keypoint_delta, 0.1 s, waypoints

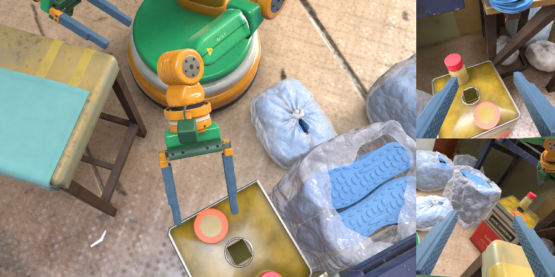R -183 646 445, 85 24 -47, -36 -40 -84, 80. L -2 613 87, 16 54 -83, -98 0 -19, 80. Camera 1137, 0 95 32, 100 0 0

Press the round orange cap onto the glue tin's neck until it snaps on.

R500499500500501499500501499 L500519499
